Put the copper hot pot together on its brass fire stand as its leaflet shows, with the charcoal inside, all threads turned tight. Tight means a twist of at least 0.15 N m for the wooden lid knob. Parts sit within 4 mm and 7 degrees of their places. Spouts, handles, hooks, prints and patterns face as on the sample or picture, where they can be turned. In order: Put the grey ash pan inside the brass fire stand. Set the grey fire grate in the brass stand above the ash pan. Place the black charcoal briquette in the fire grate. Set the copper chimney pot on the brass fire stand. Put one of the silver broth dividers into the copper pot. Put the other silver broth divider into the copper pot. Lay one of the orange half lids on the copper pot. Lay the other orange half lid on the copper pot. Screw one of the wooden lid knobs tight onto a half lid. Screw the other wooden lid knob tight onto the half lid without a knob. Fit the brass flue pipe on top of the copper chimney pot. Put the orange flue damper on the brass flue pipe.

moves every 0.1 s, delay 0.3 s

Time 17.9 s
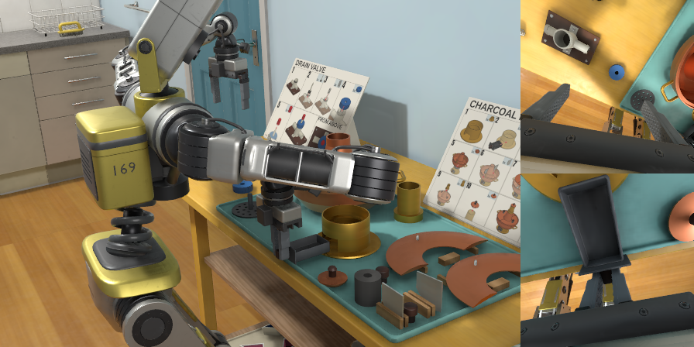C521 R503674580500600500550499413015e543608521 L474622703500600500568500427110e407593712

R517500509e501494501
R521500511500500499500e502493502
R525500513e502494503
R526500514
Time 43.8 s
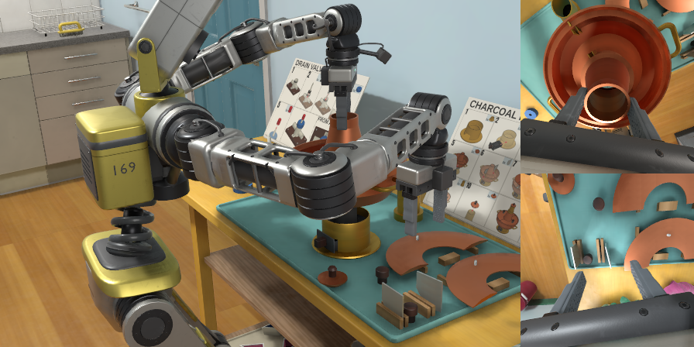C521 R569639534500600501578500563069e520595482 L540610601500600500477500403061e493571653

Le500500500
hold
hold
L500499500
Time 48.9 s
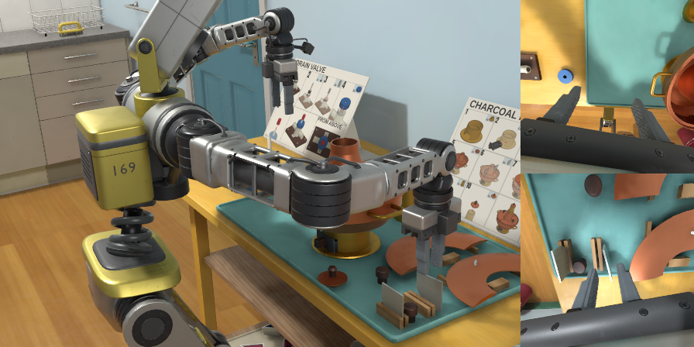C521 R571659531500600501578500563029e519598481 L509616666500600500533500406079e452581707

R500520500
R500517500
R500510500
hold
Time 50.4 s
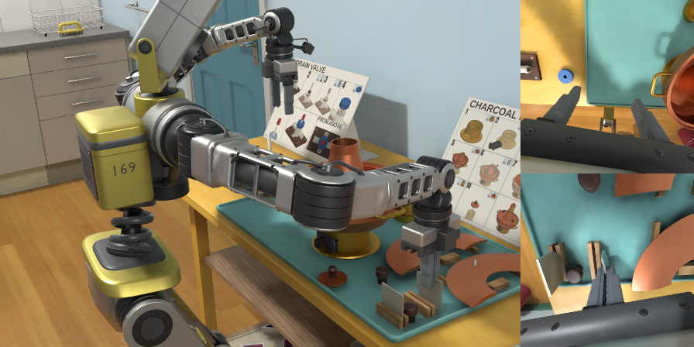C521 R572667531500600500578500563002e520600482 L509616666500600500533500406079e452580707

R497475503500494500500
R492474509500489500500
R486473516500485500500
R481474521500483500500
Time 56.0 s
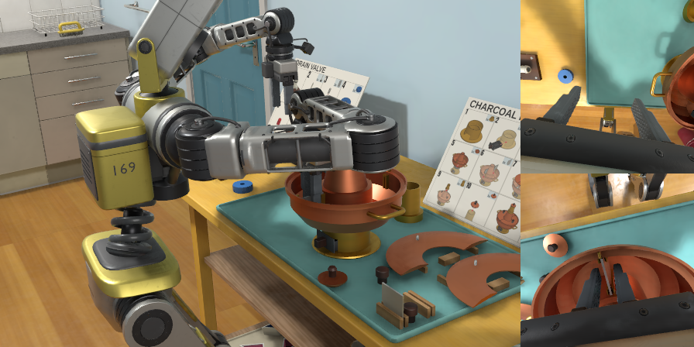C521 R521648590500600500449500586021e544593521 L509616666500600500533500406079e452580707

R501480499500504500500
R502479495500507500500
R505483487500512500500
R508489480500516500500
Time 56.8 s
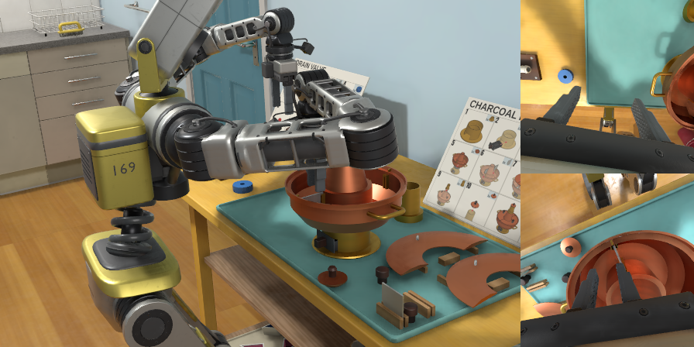C521 R524637583500600500469500595029e541589515 L509616666500600500533500406079e452581707

R512500469499518500500
R513502468499518500500
R513505468500518500500
R513507469500518500500
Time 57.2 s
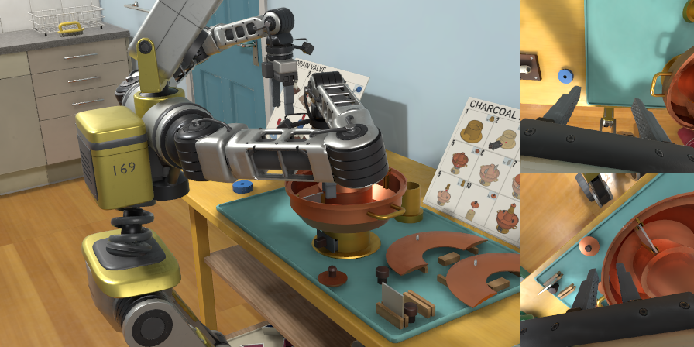C521 R530636570500600500495500600029e535590500 L509616666500600500533500406079e452581707

R513509470500518500500
R513511470499518500500
R513512470499517500500
R513512471500517500500
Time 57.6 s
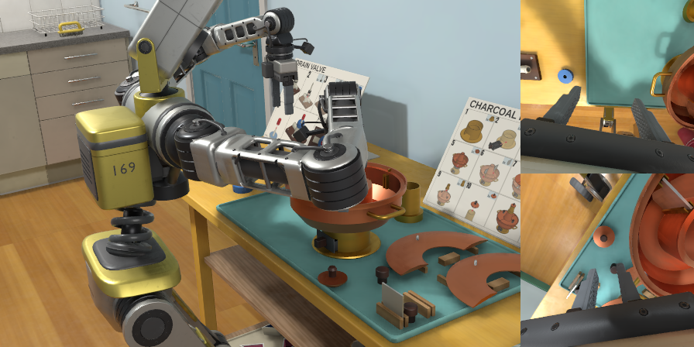C521 R536638556500600500523500597029e525593487 L509616666500600500533500406079e452581707

R514513471500518499500
R513513471500518499500
R513513471500518500500
R513514472499518500500
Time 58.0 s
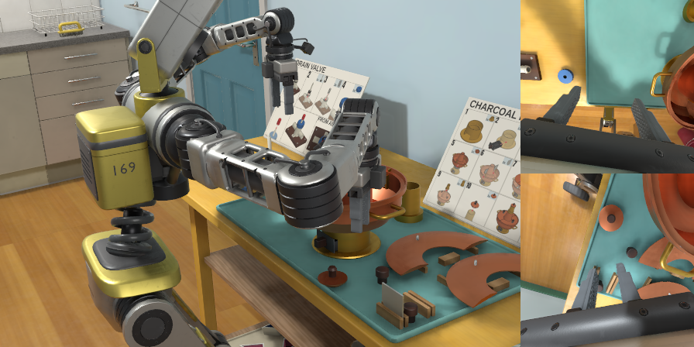C521 R542643543500600500548500588029e515596478 L509616666500600500533500406079e452581707

R512514473499517500500
R512514474500517500500
R510516477500517499500
R508517481500516499500
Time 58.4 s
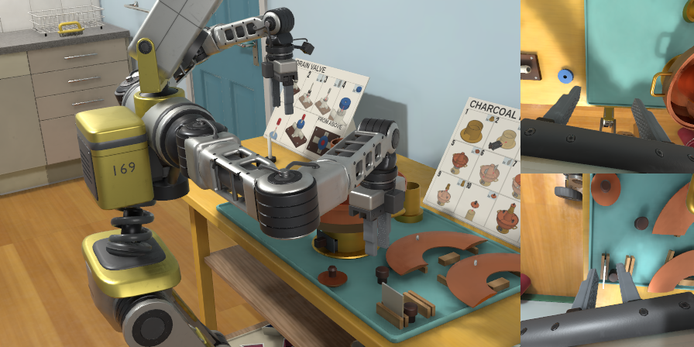C521 R548649531500600500570500571029e507597473 L509616666500600500533500406079e452581707

R504515490500511500500
R502511496500507500500
R500506500
R500502500
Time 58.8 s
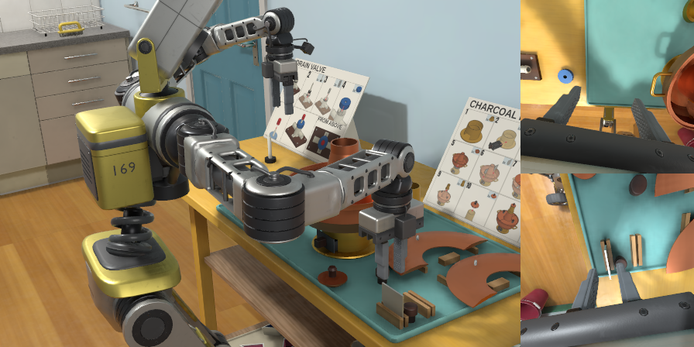C521 R552656522500600500585500552029e502598471 L509616666500600500533500406079e452581707

hold
hold
R500508500
R500517500
R501520500
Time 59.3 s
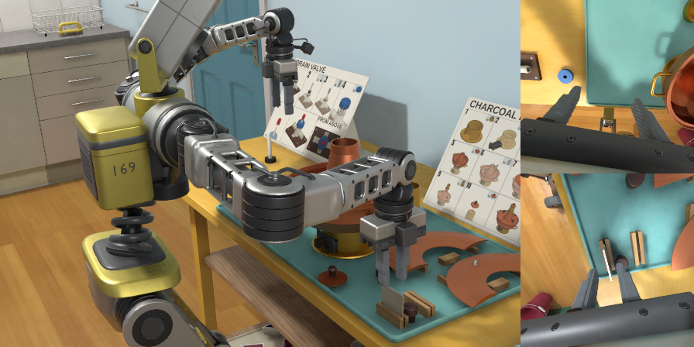C521 R553659521500600500587500549029e501598471 L509616666500600500533500406079e452580707

R500517500
R500510500
hold
hold
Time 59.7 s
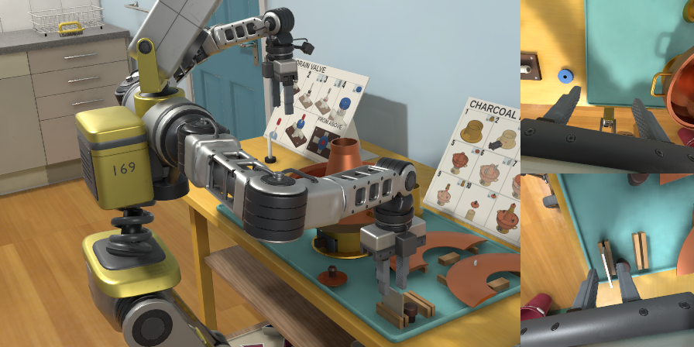C521 R553665521500600500587500549029e502598471 L509616666500600500533500406079e452580707

hold
R500500500500500500471
hold
hold
hold
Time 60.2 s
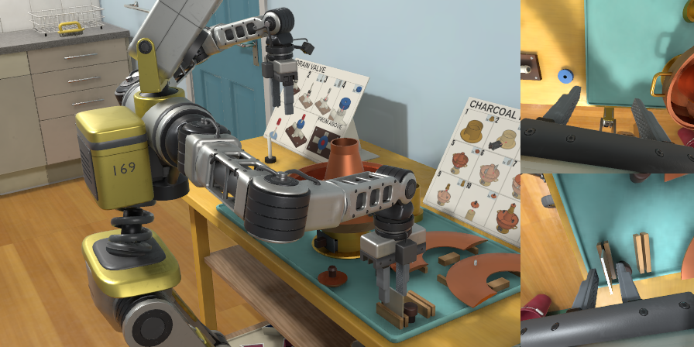C521 R553667521500600500587500549029e503598471 L509616666500600500533500406079e452580707

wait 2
R500492500
R500483500
R501477502500503500500
R501474505500508500500
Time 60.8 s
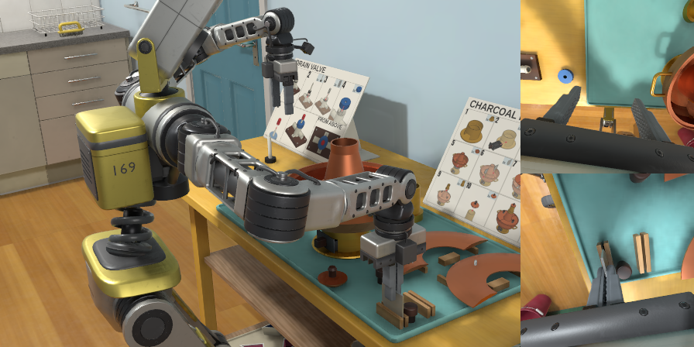C521 R553667521500600500587500549002e503598471 L509616666500600500533500406079e452580707

R504472516500513500500
R507472526500517500500
R508473532500519500500
R508473535500519500500
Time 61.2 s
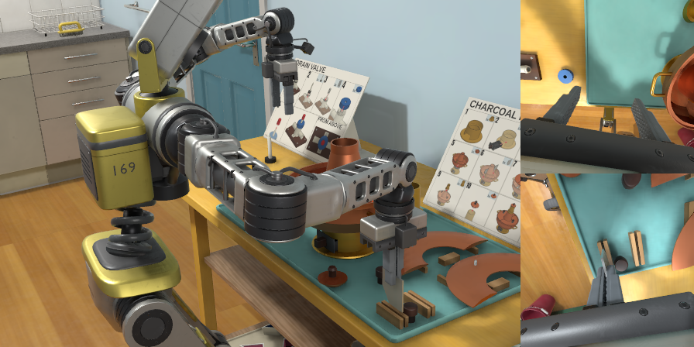C521 R553658522500600500590500544002e502598471 L509616666500600500533500406079e452580707

R509473537500519500500
R509474538500519500500
R509474538500519500500
R509474539500519500500e530489530
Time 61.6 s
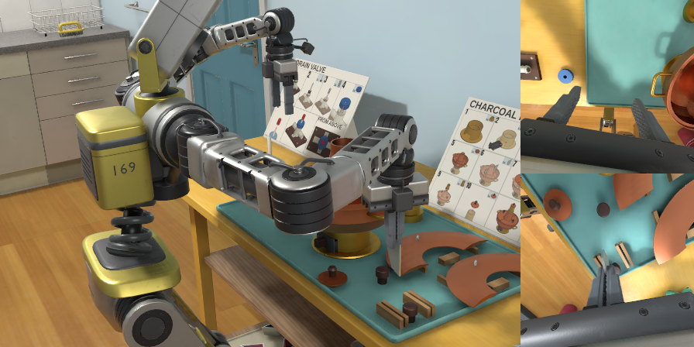C521 R556646535500600500598500518002e513597477 L509616666500600500533500406079e452580707

R509475540500519500500
R508476541500519499500
R506479543500519499500
R505482544500519500500
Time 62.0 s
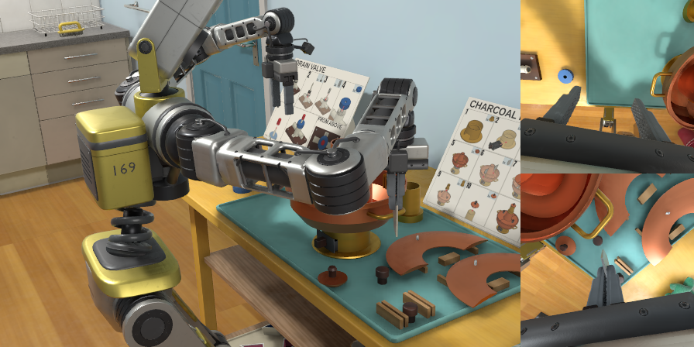C521 R559634552500600500599500489002e527595490 L509616666500600500533500406079e452581707

R505487546501519500500
R503492548501520500500
R502496549500520499500
R501498549500519499500
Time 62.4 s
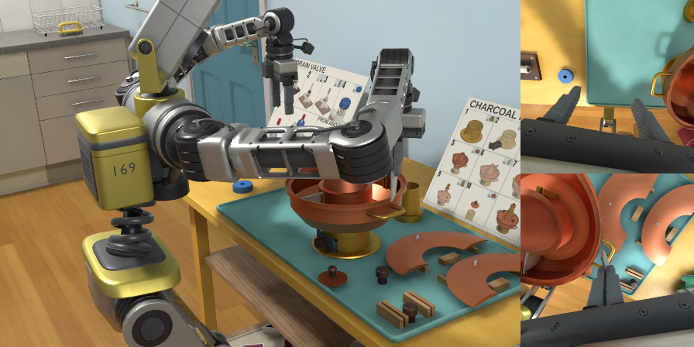C521 R562625571500600499592500461002e538589506 L509616666500600500533500406079e452581707

R500499548500519500500
R499501546501519500500
R498505541501518499500
R497508533500517499500
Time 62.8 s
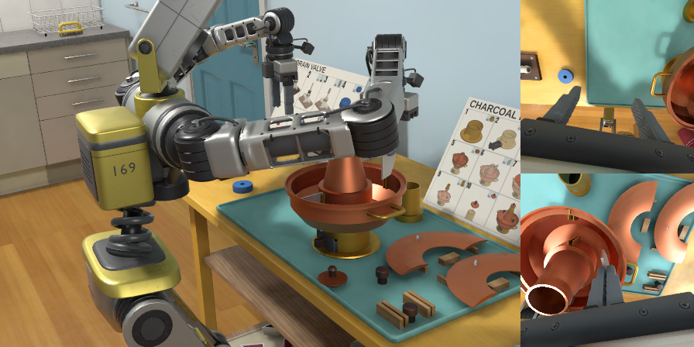C521 R562622593500600499577499436002e544586526 L509616666500600500533500406079e452581707

R497510520500513500500e500499517
R498511508500507500500
R500507501501503500500
R500503500
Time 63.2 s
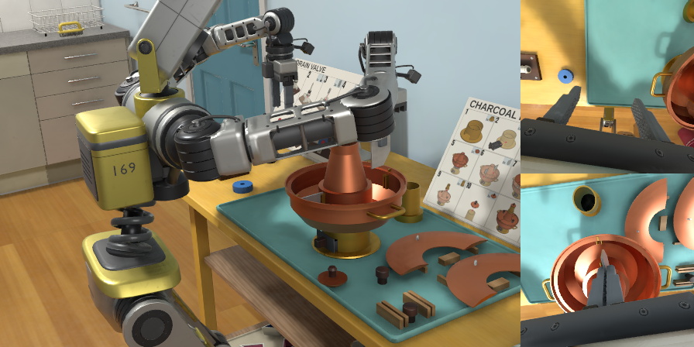C521 R561624611500600499556499417002e545585542 L509616666500600500533500406079e452581707

hold
hold
R499502500
R499506500
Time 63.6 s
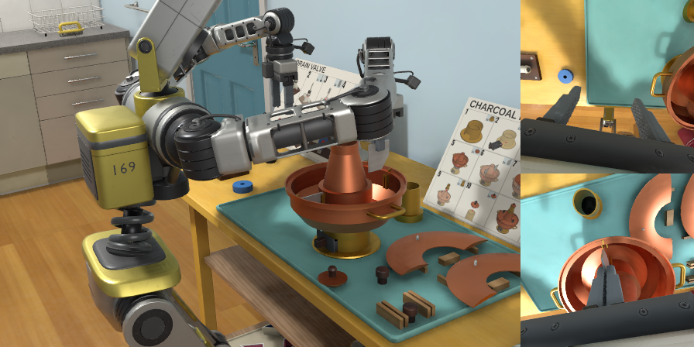C521 R561628613500600500550500414002e545586543 L509616666500600500533500406079e452580707

R500511499
R500515499
R498516499
R497516499
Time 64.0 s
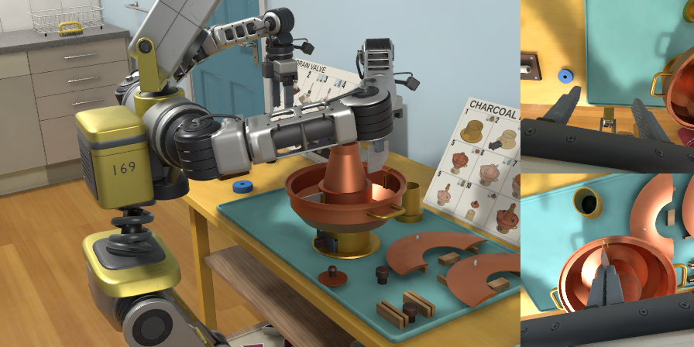C521 R560629613500600500550500414002e545587543 L509616666500600500533500406079e452580707

R498516499
R500517499
R501518500
R500518500
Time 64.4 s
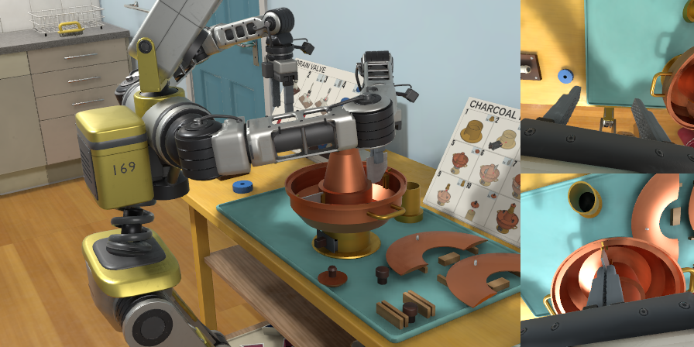C521 R560636612500600500550500414002e545590542 L509616666500600500533500406079e452580707

R500515500
R500512500
R500509500
R500506500
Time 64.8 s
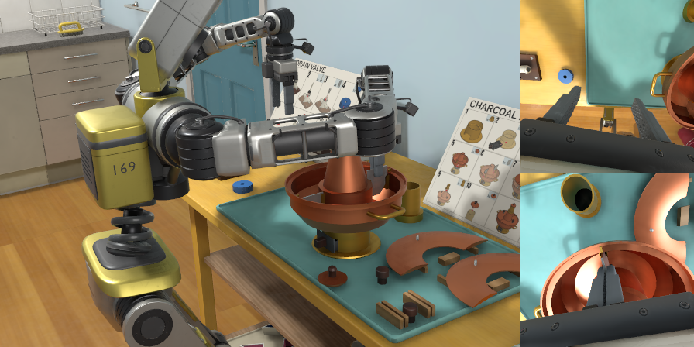C521 R560644612500600500550500414002e546594542 L509616666500600500533500406079e452580707

hold
hold
R500501500500500500519
hold
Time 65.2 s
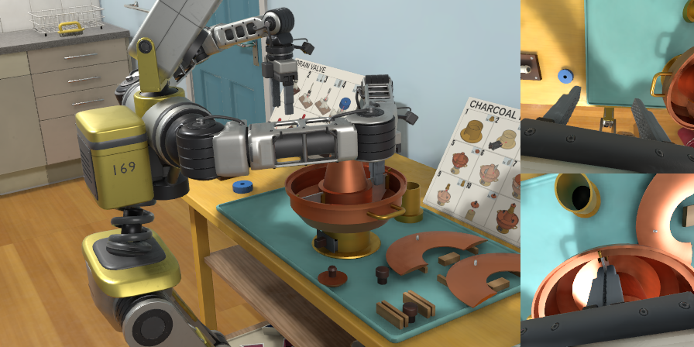C521 R560648612500600500550500414002e546596541 L509616666500600500533500406079e452580707

hold
hold
hold
hold
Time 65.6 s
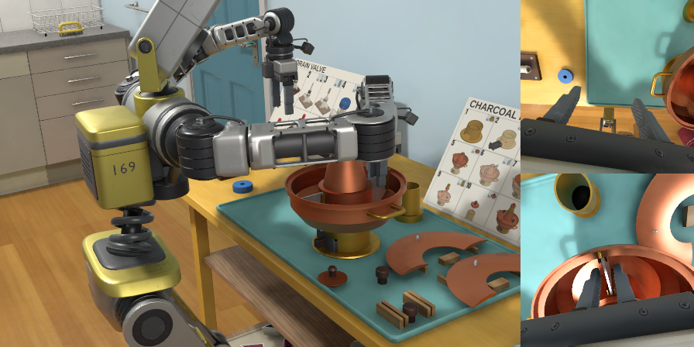C521 R560648612500600500550500414021e546596541 L509616666500600500533500406079e452580707

R500493500500500500511
R500484500
R503477500499500502500
R508474499498500504500
R521479498497500505500
R533488497496499507500
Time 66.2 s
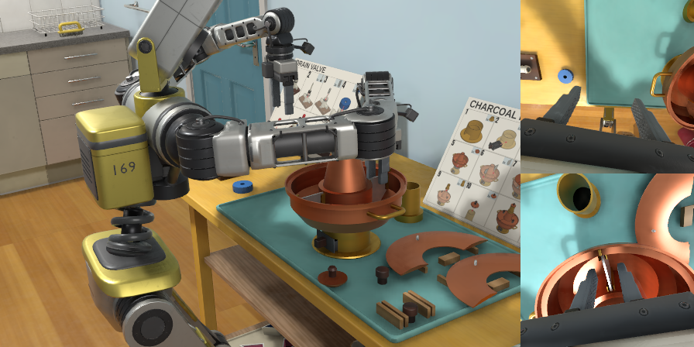C521 R560645612500600500550500414032e546594541 L509616666500600500533500406079e452580707

R537498495495499508500
R535505494496499507500
R530511490496499506500
R522522484495499507500
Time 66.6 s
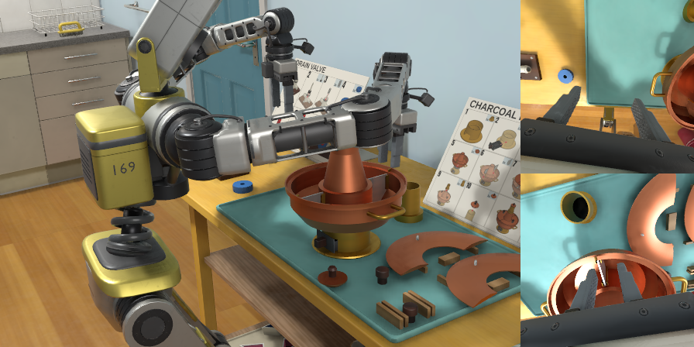C521 R568636612492600496551500414032e545590548 L509616666500600500533500406079e452580707

R514532478495499507500
R506538473495500508500
R500540471495500508500
R497540472495499507500
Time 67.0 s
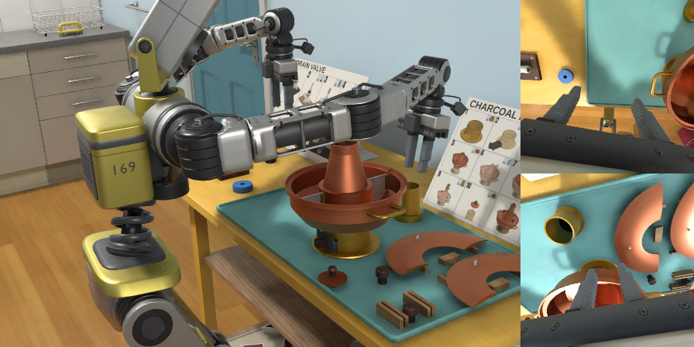C521 R581641607481597489552500415032e542592561 L509616666500600500533500406079e452580707

R496535477496499506500
R495525486497500504500
R496515493498500502500
R498507498
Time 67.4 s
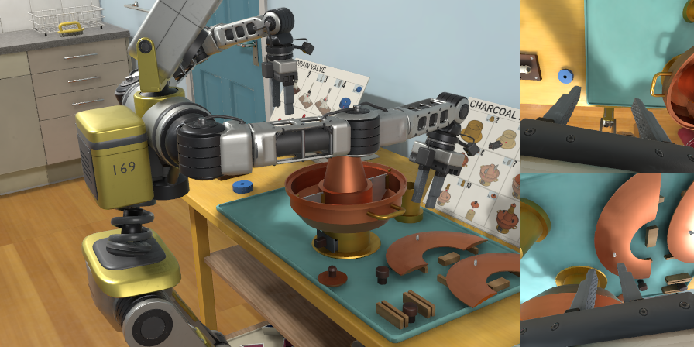C521 R582658595469593481553500415032e542602561 L509616666500600500533500406079e452580707

hold
hold
hold
R497507499
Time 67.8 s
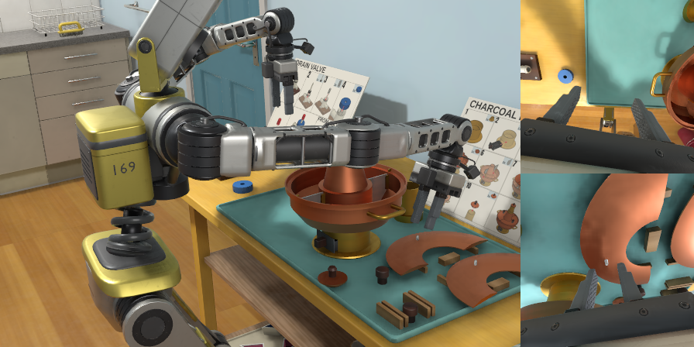C521 R581666591466591478553500415032e542606561 L509616666500600500533500406079e452580707

R495513497
R494516496
R495514497
R497508499
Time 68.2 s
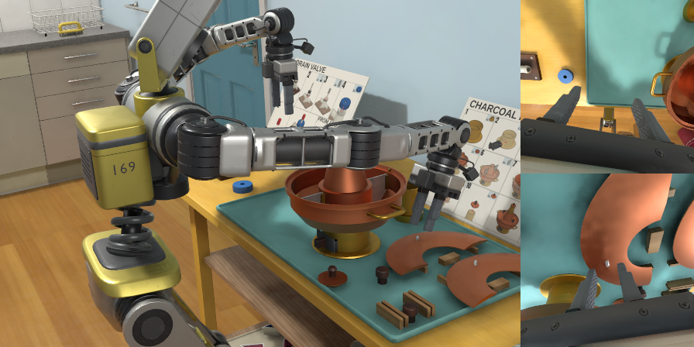C521 R580668591466591478553499415032e542607560 L509616666500600500533500406079e452580707

hold
R500500500
hold
R500500500500500500468
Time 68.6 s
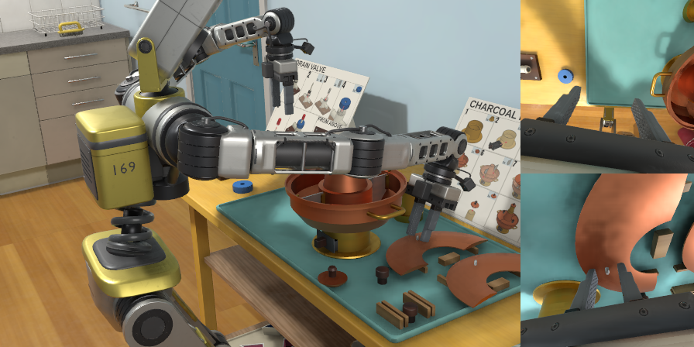C521 R578672590466591478553499415032e543609556 L509616666500600500533500406079e452580707

hold
hold
hold
hold
hold
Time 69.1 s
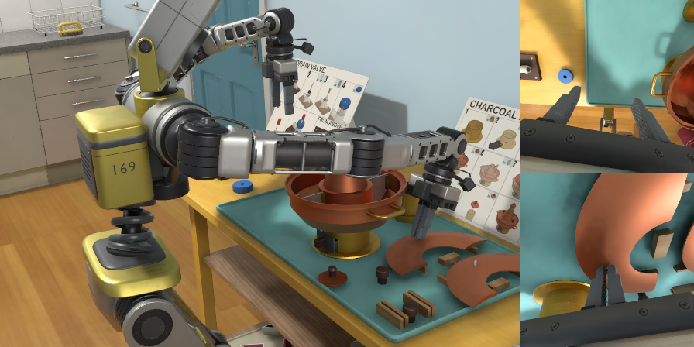C521 R578672590466591478553499415004e543609556 L509616666500600500533500406079e452580707

R501493498
R503486495
R508477485
R512470475
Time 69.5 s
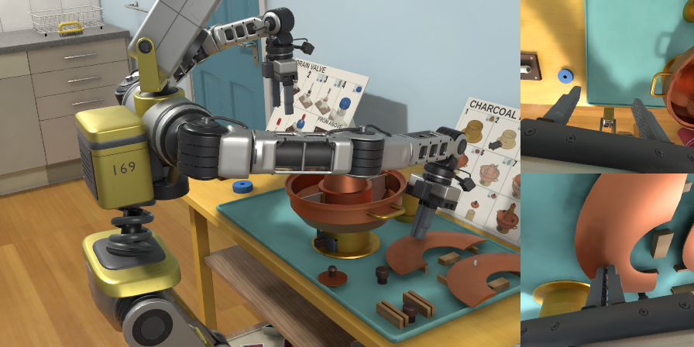C521 R578672590466591478553499415004e543609556 L509616666500600500533500406079e452580707

R515464469
R516460469
R513455474
R507451482
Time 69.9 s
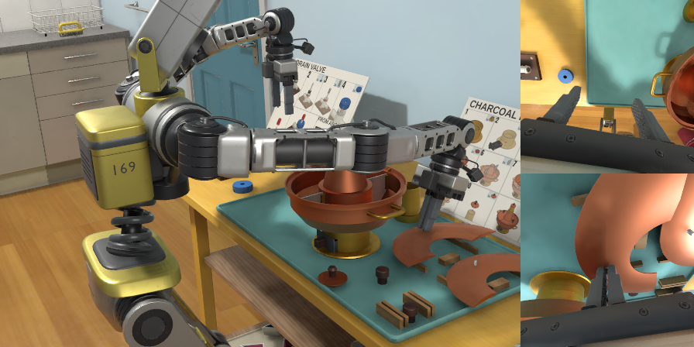C521 R582663584466591478553499415004e545605551 L509616666500600500533500406079e452580707

R496451497e498467494
R485454511e496460496
R476458520e494463496
R471462526e493468499
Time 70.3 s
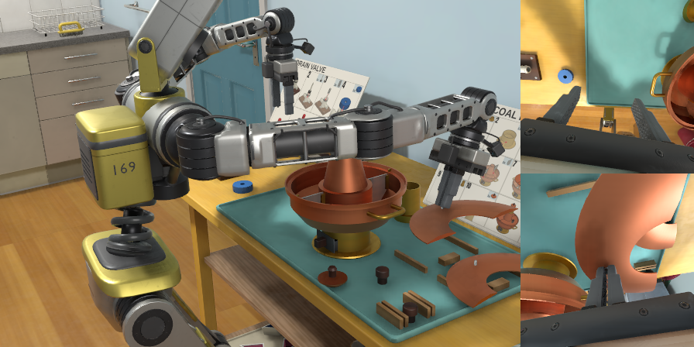C521 R587644573466591478553500415004e546595545 L509616666500600500533500406079e452580707

R468465529500501501500e492471503
R467466530e491473507
R466470531e490474510
R464474533500501500500e489475512
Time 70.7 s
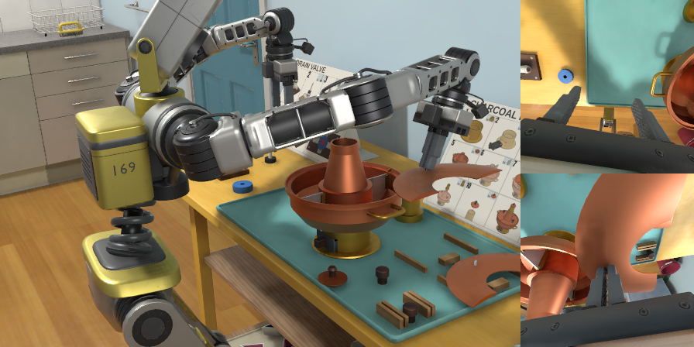C521 R578625580466592478553499415004e543579543 L509616666500600500533500406079e452580707

R462480534
R461485534
R459491535
R458495535
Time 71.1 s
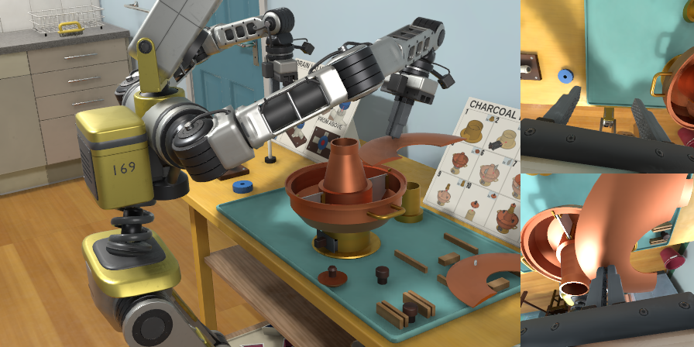C521 R562612593465591478552499415004e539567547 L509616666500600500533500406079e452580707

R458502535500501500500
R460509533
R468523527e497503517
R477536519e501508513
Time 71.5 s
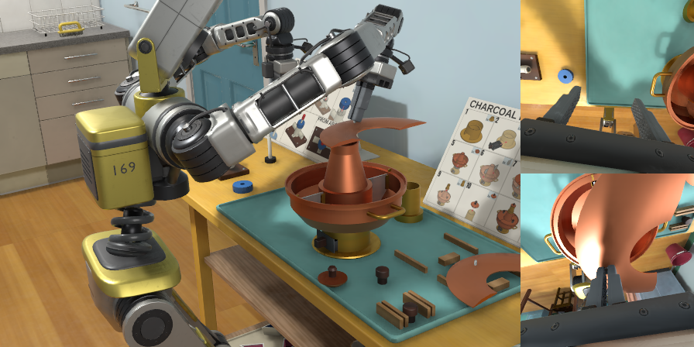C521 R544608608466591478552499414004e536563553 L509616666500600500533500406079e452580707

R489545509e506515506
R498547502e508519502
R502537499e507516500
R502524499e504510500
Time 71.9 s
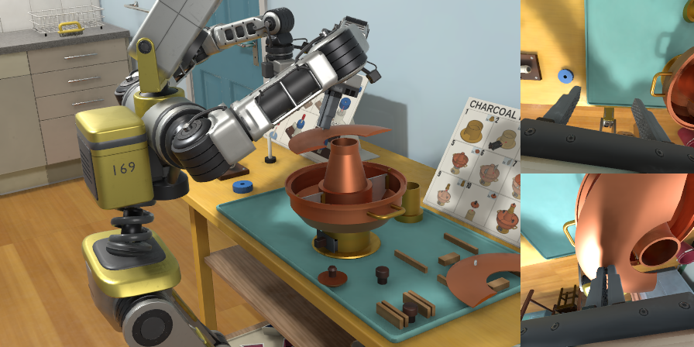C521 R529617620466591478551499414004e534564561 L509616666500600500533500406079e452580707

R501511499
R500503499
hold
hold
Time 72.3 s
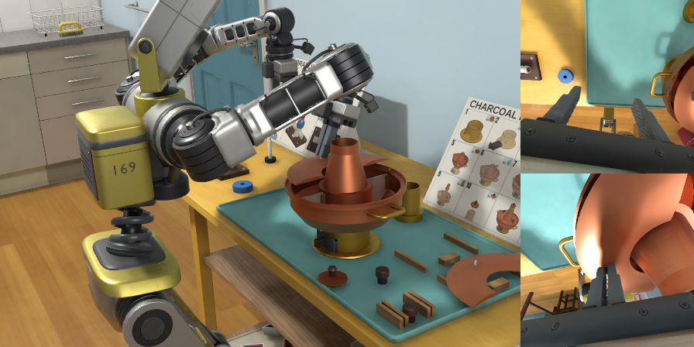C521 R529633620465591479551499414004e537571561 L509616666500600500533500406079e452580707

R500501500500501500500
R500503500
R500506499
R500508499
R500508500
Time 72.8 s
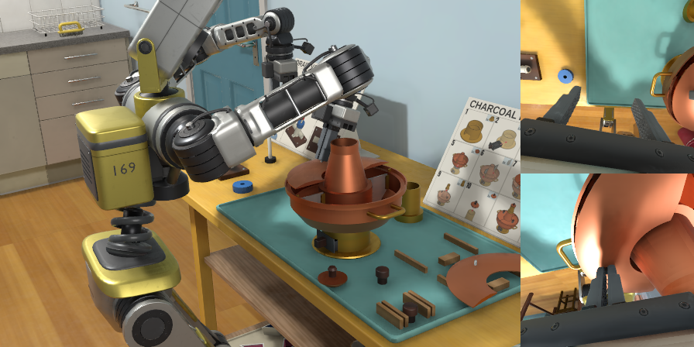C521 R529635620465591479550499414004e537571561 L509616666500600500533500406079e452581707

R500507500
R500505500
R500504500
hold
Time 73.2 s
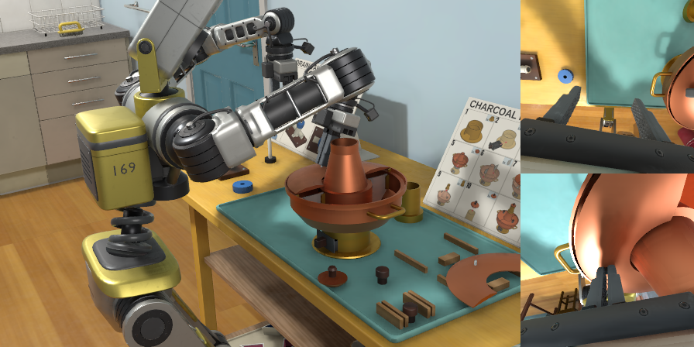C521 R529638620465591479550499414004e538573561 L509616666500600500533500406079e452581707

hold
R500501500500500500519
hold
hold
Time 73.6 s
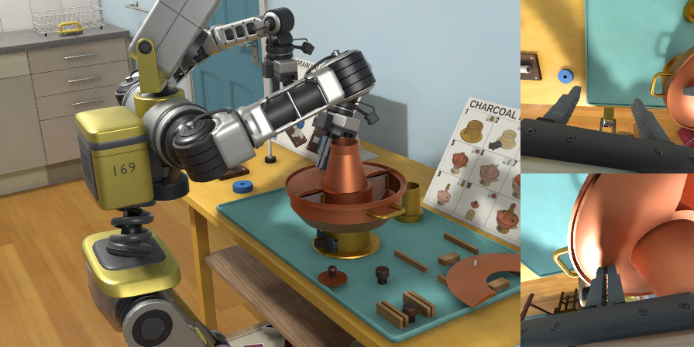C521 R529639620465591479550499413004e538573561 L509616666500600500533500406079e452581707

hold
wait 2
R503492502
R508484503500501500500
R519480504501505498500
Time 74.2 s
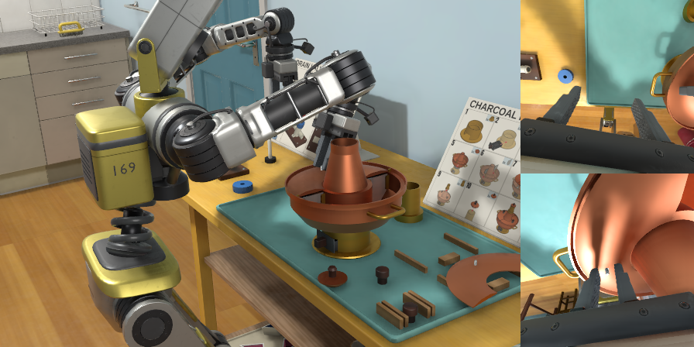C521 R529640620465591479550500413023e538574561 L509616666500600500533500406079e452581707

R530481501502509496500
R542487493502512495500
R549494484502514494500
R547501474502514494500
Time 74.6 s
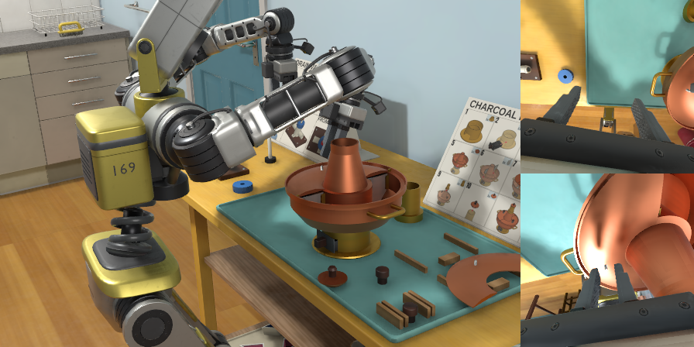C521 R535633621466592482546499411023e537572562 L509616666500600500533500406079e452581707

R543504466502513494500
R539506461501512494500
R537507459501512494500e502498466
R536510458501512494500
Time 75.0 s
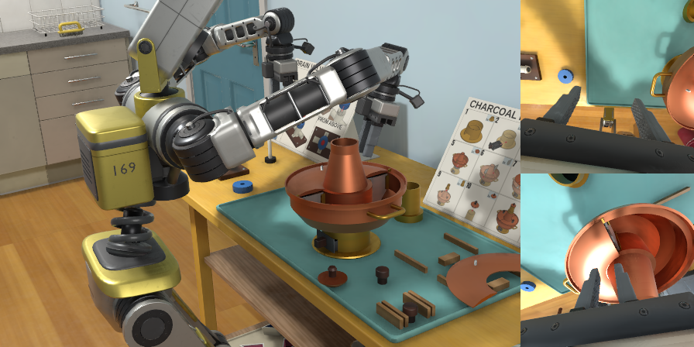C521 R555631613471595492527500404023e539572555 L509616666500600500533500406079e452581707

R535512458500512494500
R534517459500512494500
R532521460500513494500
R530526460499513494500
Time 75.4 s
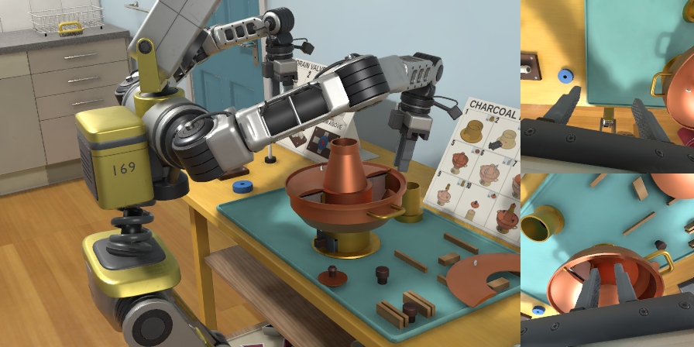C521 R572635595479598498508500400023e541572540 L509616666500600500533500406079e452580707

R529529462499512494500e502519479
R528532463499512494500
R527533463499512494500
R526533466498512494500
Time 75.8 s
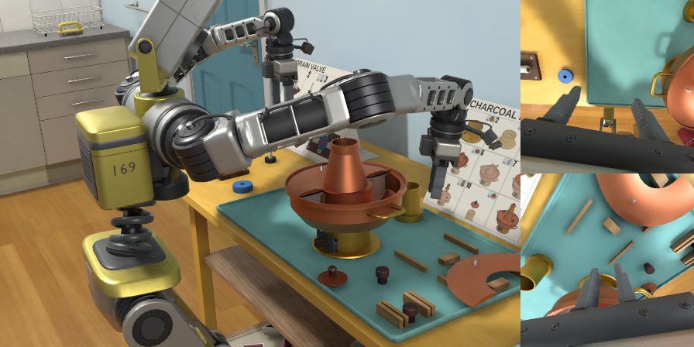C521 R586645578487599501489500401023e542576529 L509616666500600500533500406079e452581707

R523533469498512494500e502523491
R515528480499510495500e501520492
R507521490499507497500e501509499
R502510498499503498500e501503501
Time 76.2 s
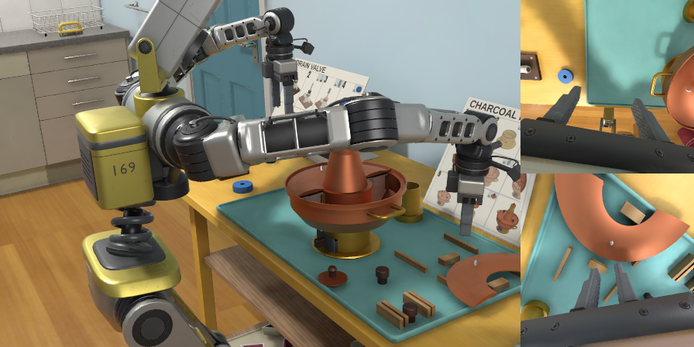C521 R598659563496600501471500404023e543585523 L509616666500600500533500406079e452581707

hold
R500500500
hold
R500501500500500500508
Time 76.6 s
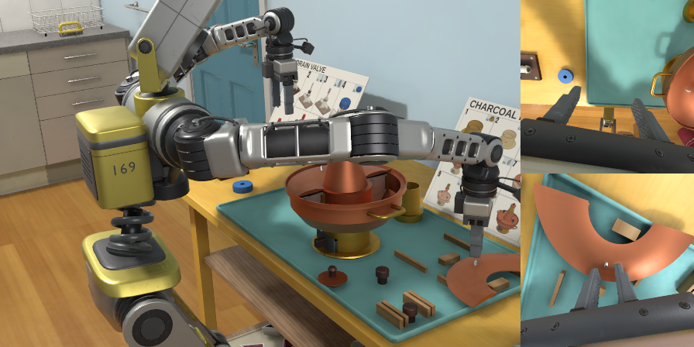C521 R601667559500600500463500407023e543590521 L509616666500600500533500406079e452580707

R500507501
R500512501
R501514501
R501513500
R500508500
